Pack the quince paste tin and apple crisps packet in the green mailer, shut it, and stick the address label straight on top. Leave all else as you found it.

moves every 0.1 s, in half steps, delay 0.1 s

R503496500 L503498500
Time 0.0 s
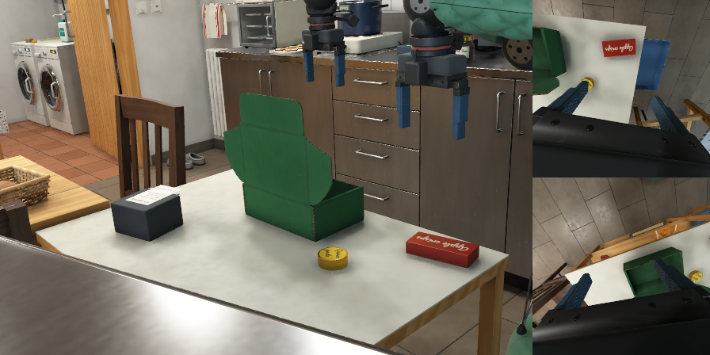C519 R534564612500600500554500416110e593483721 L567568492500600500554500416110e672531424

hold
R502496501
R502496504
R500494507
R500492510
R498492513499500502500e498498496
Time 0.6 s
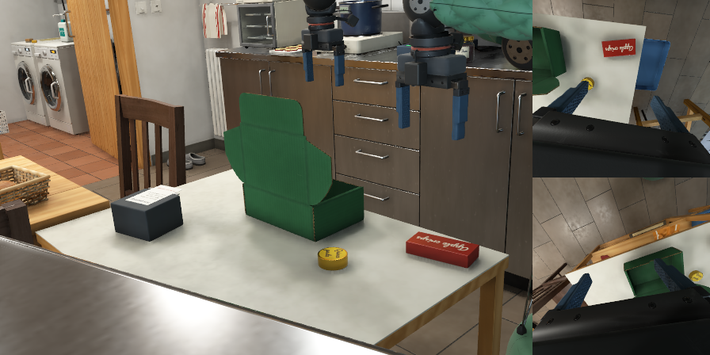C519 R533564612500600500554500416110e593483722 L567568492500600500554500416110e672531424

R495492516e501498498
R496490519499498502500
R493490522e500504503
R492490524e502500504 L503496500
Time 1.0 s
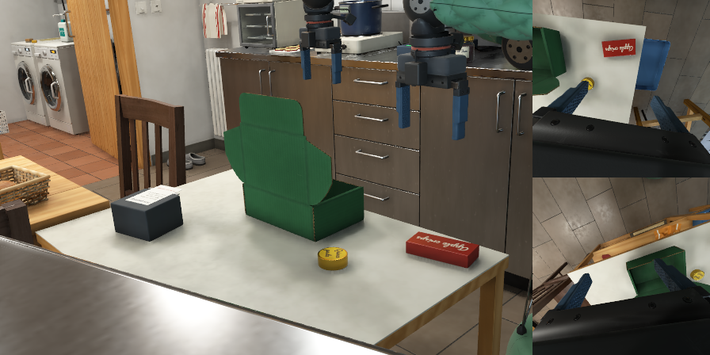C519 R532563616499600499554499416110e595484726 L567568492500600500554500416110e672531424

R492490527499498502500e504500505
R491490528497498500500e503506510
R490488533497498500500e504508511
R489488534e506508512
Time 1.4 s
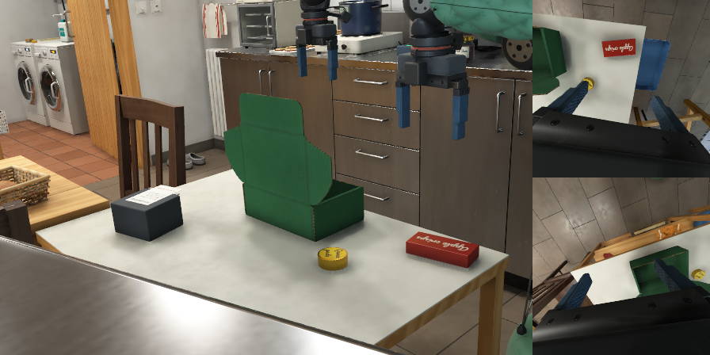C519 R530561622499600497555498417110e598486730 L567568492500600500554500416110e672531424

R490490537499498502500e506510512
R490490537497496500500e508510513
R490492540497496500500e509510514
R490490540497496500500e508512516
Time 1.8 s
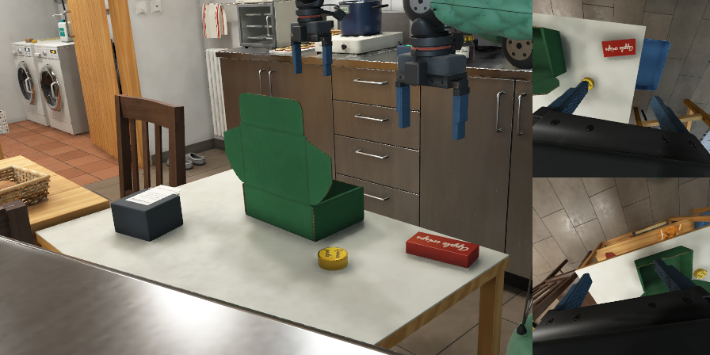C519 R527560630499600495557497418110e602489735 L567568492500600500554500416110e672531424

R490492543497496500500e508516519
R489494544497496500500e508518519
R489496544497496500500e508520519
R489496544494494501500e508522519
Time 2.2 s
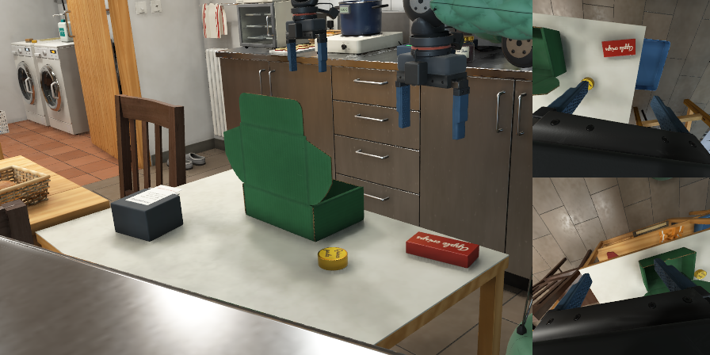C519 R525559637499600493559495420110e605493740 L567568492500600500554500416110e672531424

R492498544494494501500e507524518
R494500545496494499500e506528519
R492502544496492499500e502530517
R492504544496492499500
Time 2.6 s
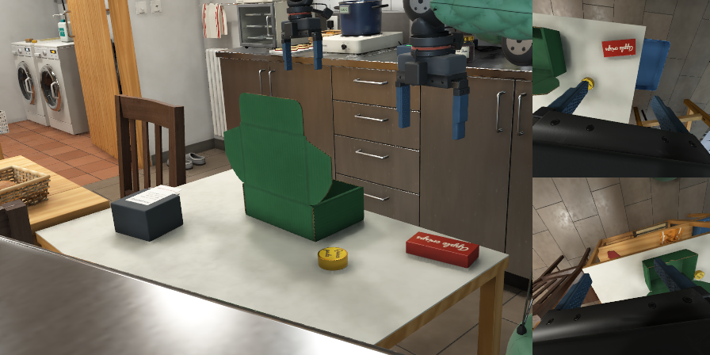C519 R522560648500599488563491423110e610500747 L567568492500600500554500416110e672531424

R493506540494490501500
R495508536494490501500
R495510536493490500500e498544516
R494512535494490498500e494548515
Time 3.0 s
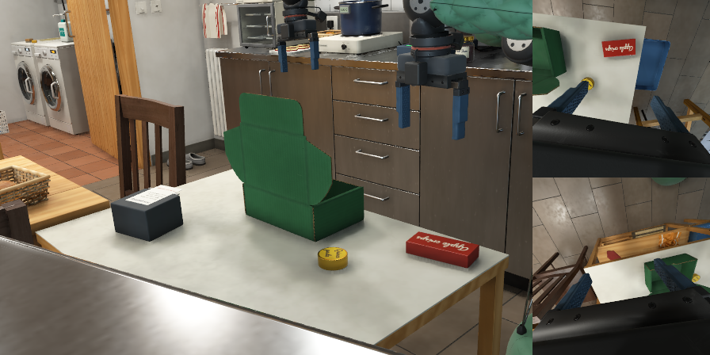C519 R520562655500599485568488427110e613505751 L567568492500600500554500416110e672531424

R493516532493488500500e490552513
R494516528494486501500e489552512
R495516524494486501500e487556510
R496518519493486500500e484560508
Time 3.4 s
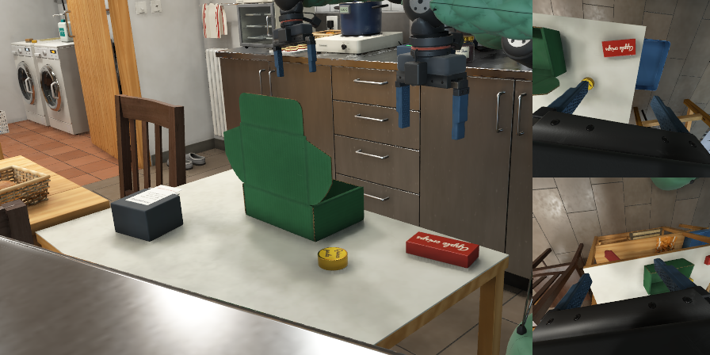C519 R518566663503598479575484435110e615515756 L567568492500600500554500416110e672531424

R494520515493486500500e481562506
R493520512493484500500e478564503
R493520510493482500500e476566502
R494520505493482500500e476562499
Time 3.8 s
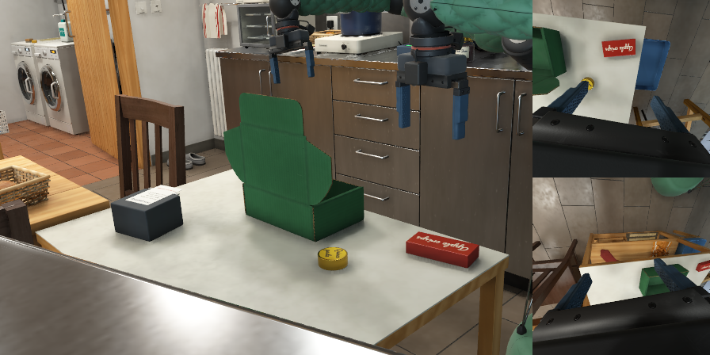C519 R517570666505597475580481443110e614522757 L567568492500600500554500416110e673531424

R493520502494482501500e472562497
R494520498493482502500e472560494
R492518494493482502500e470554490
R492520491493480500500e467558488
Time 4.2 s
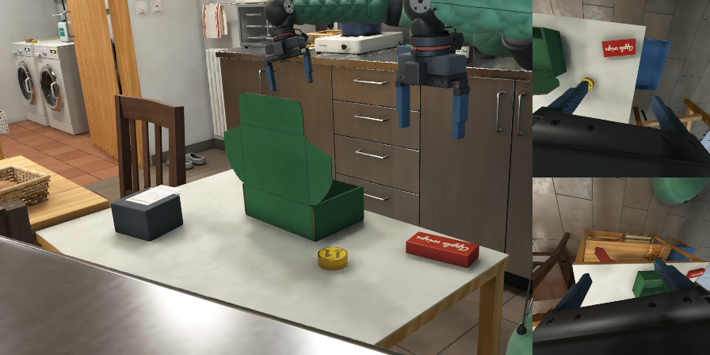C519 R515575666508595470587479455110e612531758 L567568492500600500554500416110e673531424

R491516488494480501500e466552485
R490516483493478502500e465548484
R490516483493480502500e466544482
R490510477493478502500e463542480
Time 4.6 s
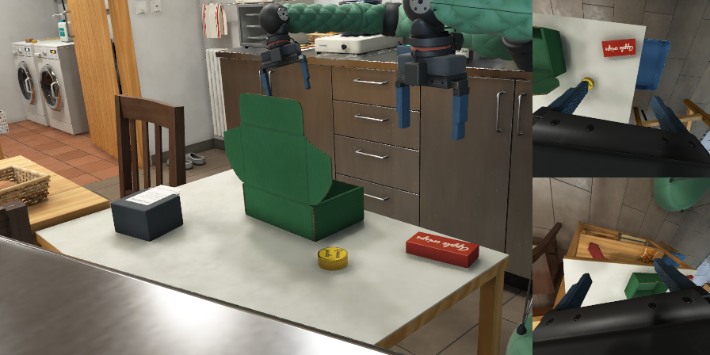C519 R512579664512594467592477469110e608540757 L567568492500600500554500416110e672532424

R493512480495480504500e463536480
R491508476495478504500e462536477
R491504476495480504500
R490506473495478504500
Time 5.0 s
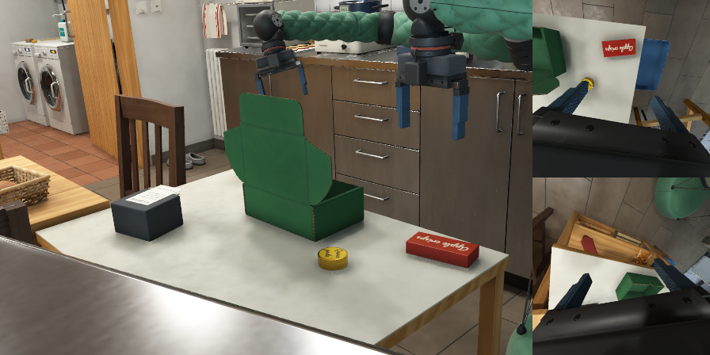C519 R509582659516592465597479487110e601547753 L567568492500600500554500416110e673531424

R490502473496480505500
R492500471496480505500
R492498474496480505500e464518471 Le490504507
R492496471496480505500e460514470
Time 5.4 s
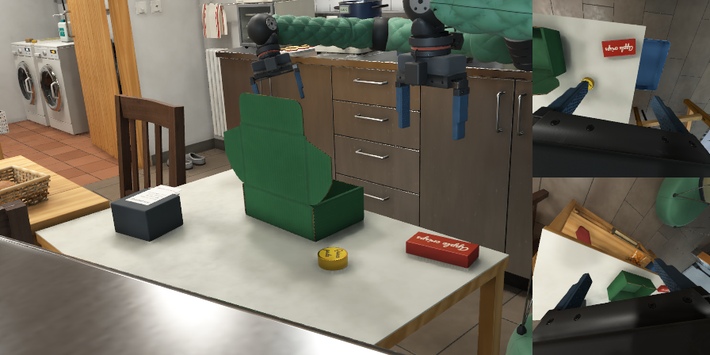C519 R507583654518592465598481500110e597550750 L567568492500600500554500416110e673531424

R490494470498480506500e461510468 Le491502506
R492496471499480504500e461512468
R492492474499480504500e464506468 Le490504507
R492490474498482503500e466502469
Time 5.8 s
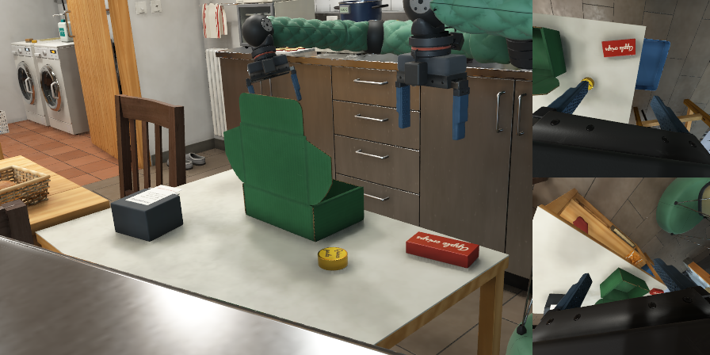C519 R504583649520592466598484514110e592551746 L567568492500600500554500416110e673531424

R492488474498482506500e466502472
R493486472498482506500e466500472
R494488478499484504500e469500474
R494486478499486504500e470498473
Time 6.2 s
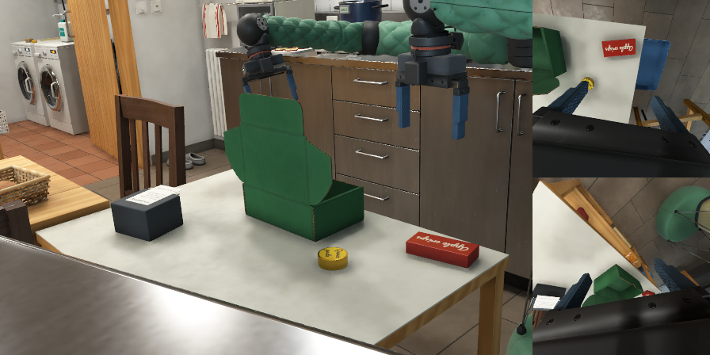C519 R502582643522592468595488528110e586551740 L567568492500600500554500416110e673530424

R494488481499486504500e473494472 Le487504508
R497486480499486504500e475494474
R496486482499488504500e476492472
R496486485500490503500
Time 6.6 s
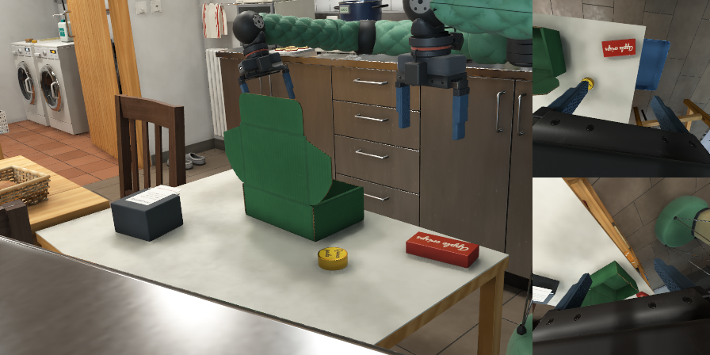C519 R500580639522593469592490537110e583550738 L567568492500600500554500416110e673530424

R496486485502490504500
R497488488502490504500
R498488489500490503500e483494480
R500488490499492502500e484490481 Le485514506
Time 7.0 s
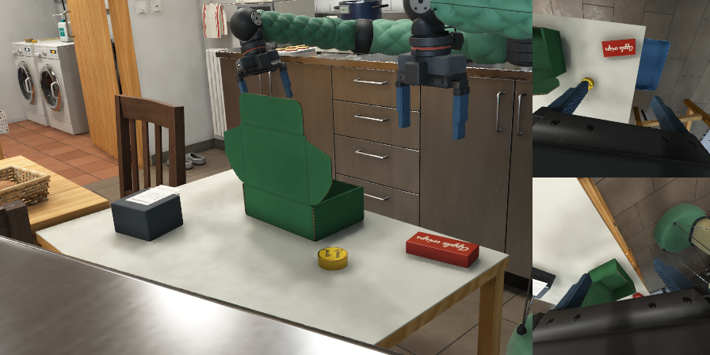C519 R499578636522593472589492545110e580548735 L567568492500600500554500416110e673530424

R500488490500492503500e483488480
R499488492500494503500
R499488492500496503500
R501492496500496503500
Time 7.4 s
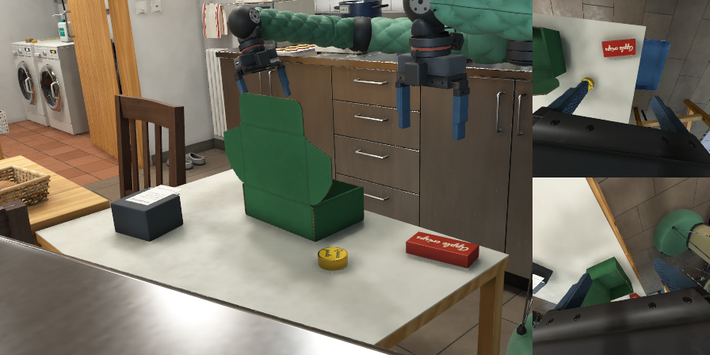C519 R498576634522594473587493549110e578546733 L567568492500600500554500416110e673531424

R502494497
R502494497500498500500
R502494497
hold
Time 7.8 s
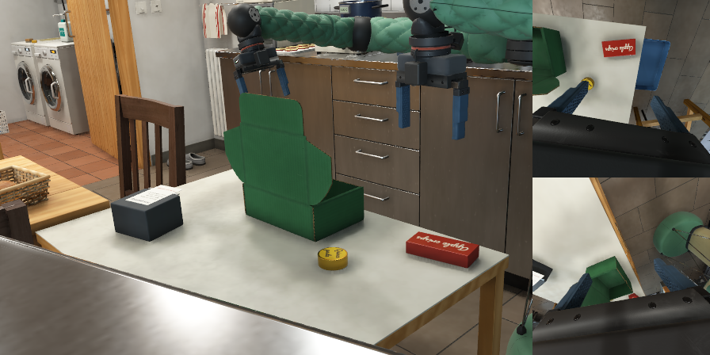C519 R498576634522594474586494550110e578546733 L567568492500600500554500416110e673531424

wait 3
R504494498
R506492499
hold
hold
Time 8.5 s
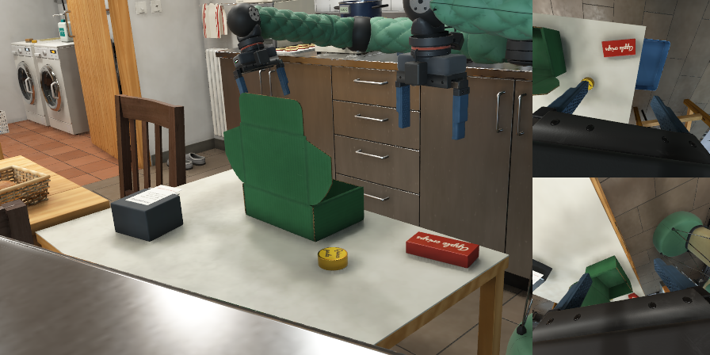C519 R498575633522594474586494551110e578546732 L567568492500600500554500416110e673531424

hold
R494492485497498500494 L506514505500478500497
R484486468496496499478 L510534510500456500493
R464480441492494497500 L514554515500436500500
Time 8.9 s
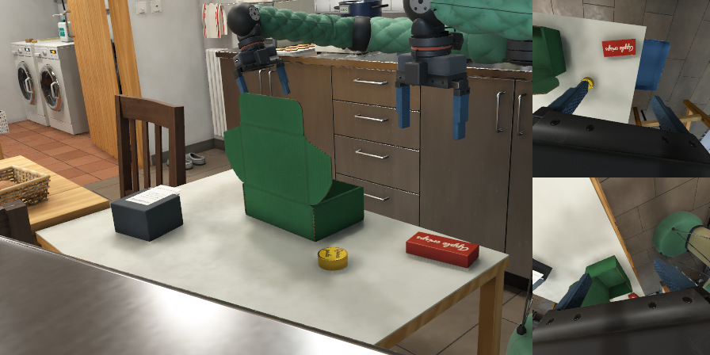C519 R498575633522594473586494551104e577546732 L568569493500600500558500418110e673532424

R450476420489492494482e436486415 L517562518500424500496
R442480404485492494500 L517566520502418501500
R439488402484492495482 L517566520502418501496
R441510406484490495500 L517564520500418500500e490526503
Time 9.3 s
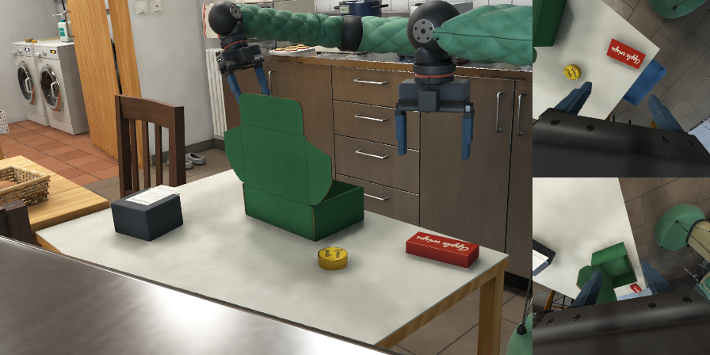C519 R487571618527591467583495556070e567544718 L570582496501600500590500457099e673536423

R442524407484490495485 L518564523500418500496
R446538412485492494500 L516564522499418502500
R449542417486492495494e455520394 L517566520500418500496
R464534438490494497500 L517564520502418501500
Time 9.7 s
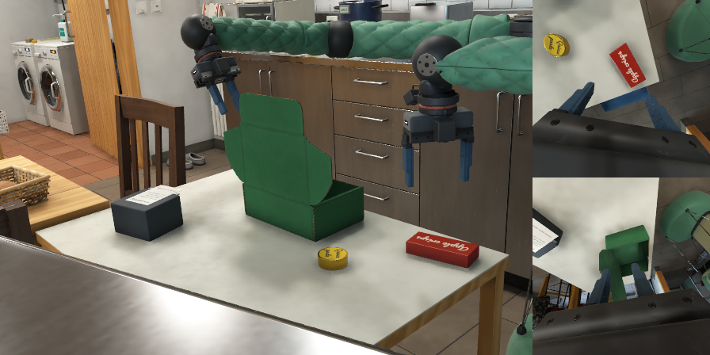C519 R474576599534585460579498562036e555546699 L573596501500600500599500515091e673541423

R477522458493496500500 L519566522502418501497
R492508484 L517570518500428500500
R499498494 L514576515500440500500
L508572509500464500500
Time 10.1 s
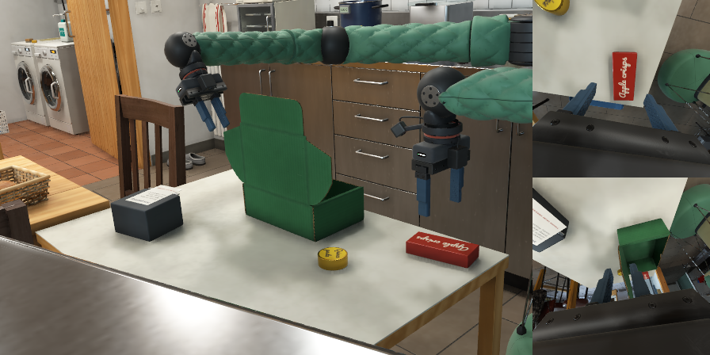C519 R468582590537582456577500564030e551548689 L577613505500600500572500570084e672550423

L505556504500486500500e491534506
L503532500e491518506
hold
hold
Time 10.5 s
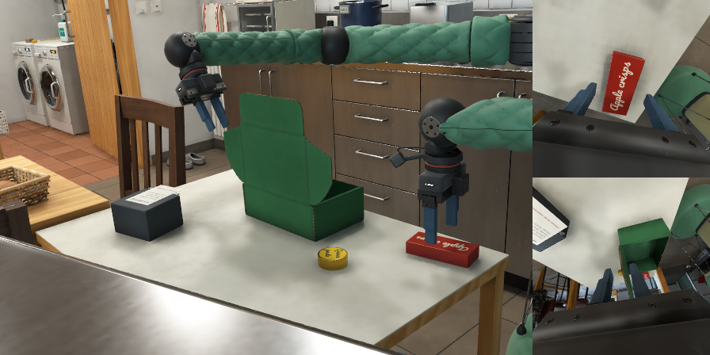C519 R468582589536582456577500564030e551548688 L577623505500600500564500577084e672554423

hold
hold
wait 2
L504496498
hold
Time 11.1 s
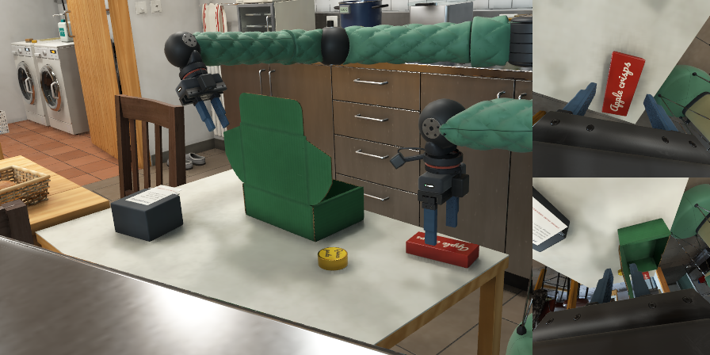C519 R468582590536582456577500564030e551548688 L577623505500600500564500577084e672554423

hold
hold
L503516500499500502497
L504536498499500502496
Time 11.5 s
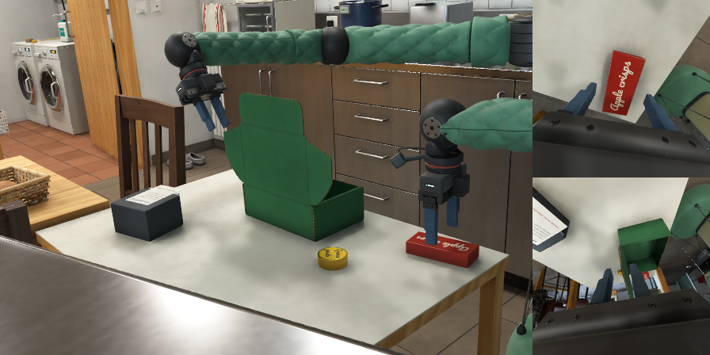C519 R468582590536582456577500564030e551548688 L577622505500600500564500577084e672554423

L504544498
L504538498
L503520500
hold
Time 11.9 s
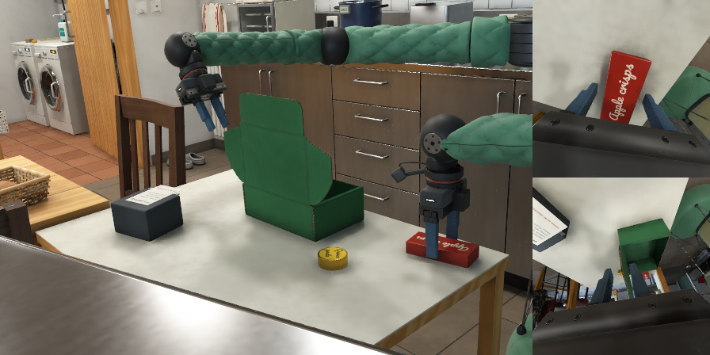C519 R468582590536582456577500564030e551548688 L578631505500600500564500577080e672559423

hold
L503498500502500501496
hold
L503498500500500500496
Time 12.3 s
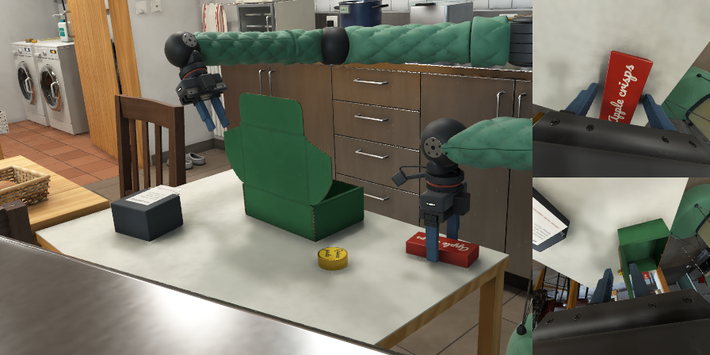C519 R468582590536582456577500564030e551548688 L578632505499600500564500577076e673559423

hold
L502496501500500500496
hold
L503496500500500500496
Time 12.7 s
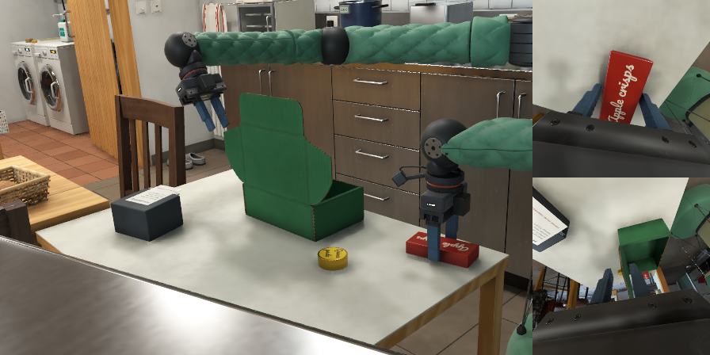C519 R468582590536582456577500564030e551548688 L578632505500600500564500577068e673559423

hold
L503498500499500502496
hold
L501498498500500500496
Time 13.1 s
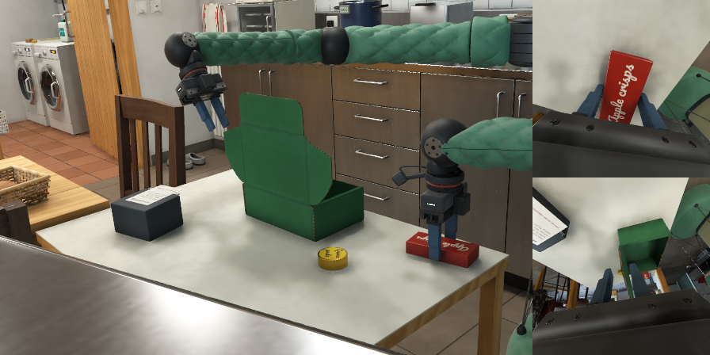C519 R468582590536582456577500564030e551548688 L578632505499600500564501577060e673559423

hold
L502496501500500500496
hold
hold
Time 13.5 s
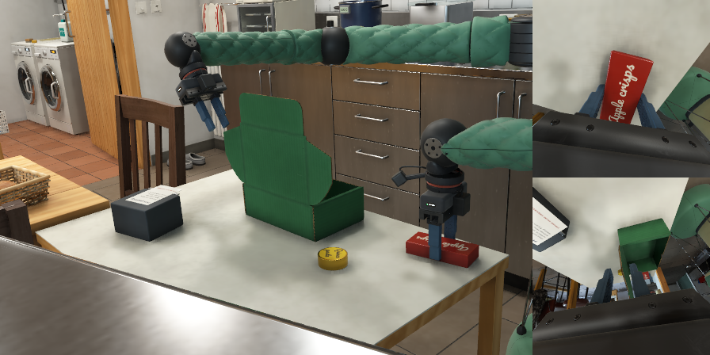C519 R468582590536582456577500564030e551548688 L578632505500600500564500577055e673559423

hold
L503476500500500500496
L499454502
L485430516502502501500
L467420538500504500500
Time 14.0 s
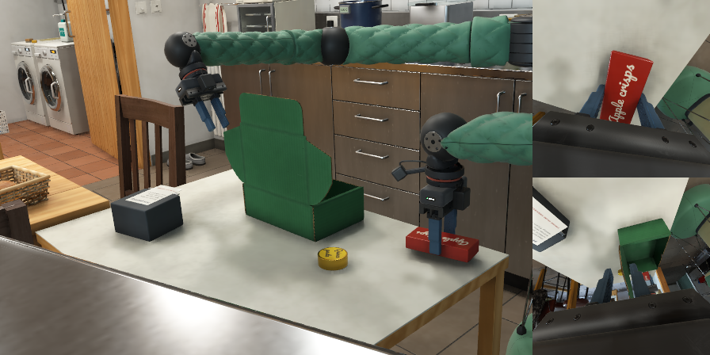C519 R468582590536582456577500564030e551548688 L577627505500600500564501577054e672557423

L443422562500506500500e420464550
L427436581500508500500
L417444591500510500500
L415448591500510500500
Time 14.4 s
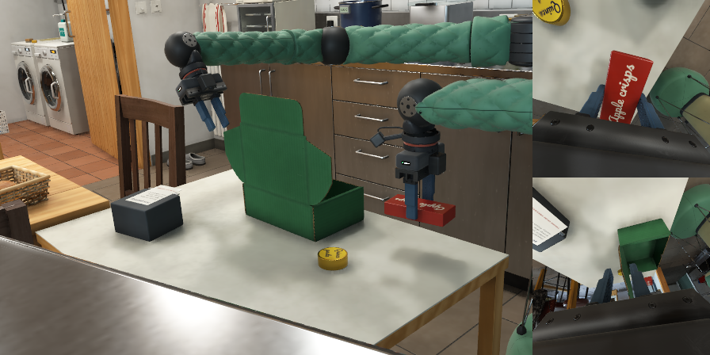C519 R468582590536582456577500564030e551548688 L565612519500600500568500574054e655548435

L415454591502508501500
L415464594500508503500
L411478599500508503500
L410488597499508502500
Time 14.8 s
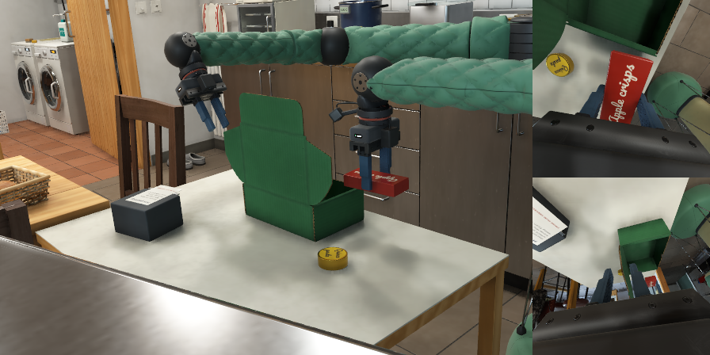C519 R468582590536582456577500564030e551548688 L547604539500600500572500569054e637545455

L411498596500508500500
L416502592502508501500
L435502574500506503500
L458500546500504503500
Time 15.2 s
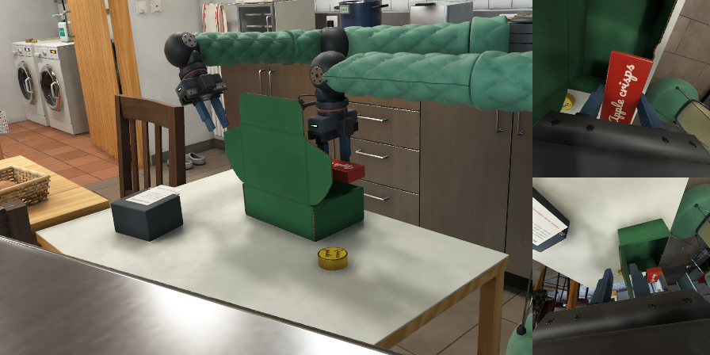C519 R468582590536582456577500564030e551548688 L529604559501600500576499565054e623546476

L480498523
L495498506
hold
hold
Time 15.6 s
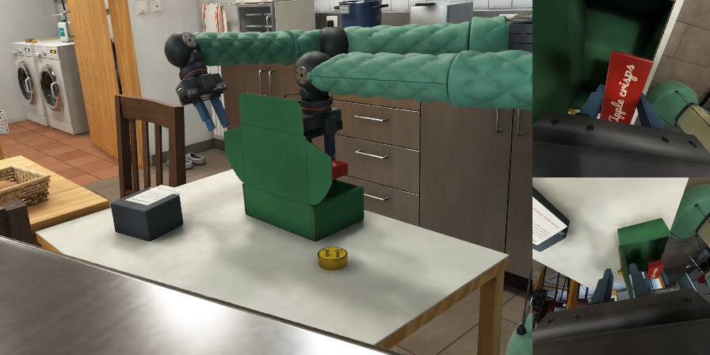C519 R468582590536582456577500564030e551548688 L525604563500600500577500564054e621546480

L490512490
L479532482
L480562480499500502500
L490584487
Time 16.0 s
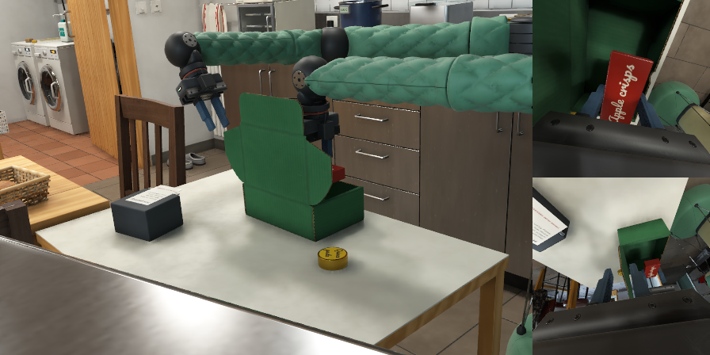C519 R468582590536582456577500564030e551548688 L522609561500600501577499564054e620550481

L498592493
L501582498
L503560500
L502538501500500500520
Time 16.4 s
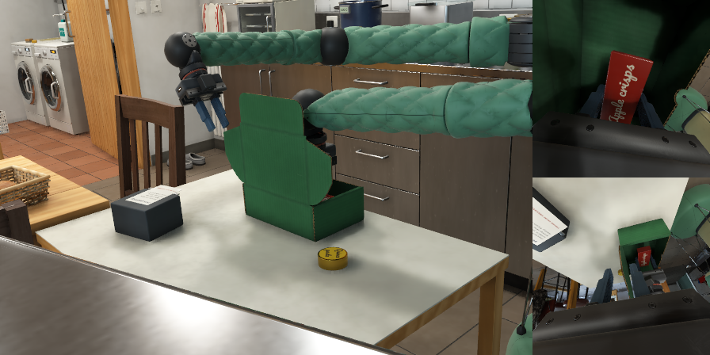C519 R468582590536582456577500564030e551548689 L520627560500600500577500564054e620559481

L502514501
hold
hold
hold
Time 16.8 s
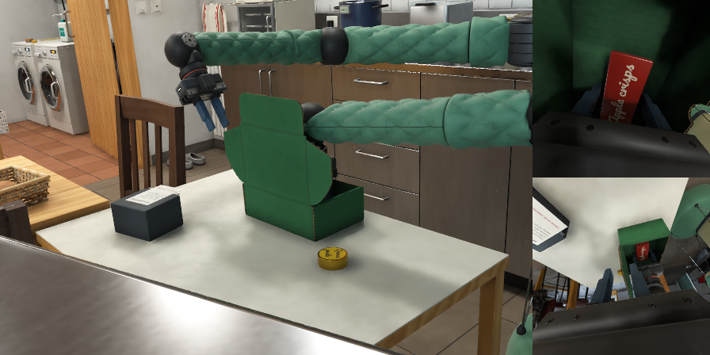C519 R468582590536582456577500564030e551548689 L520631560500600500577500564074e620560482

hold
L503476500
L504452501
L508422503
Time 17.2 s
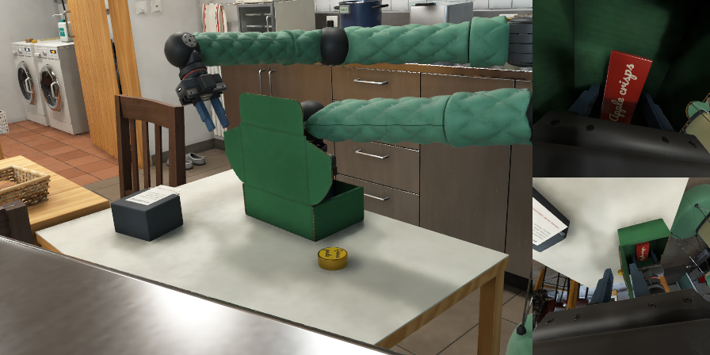C519 R468582590536582456577500564030e551548688 L520627560500600500577500564074e620558481

L516402505
L531392498502500501500
L549400484503500502503
L564422448505500504500
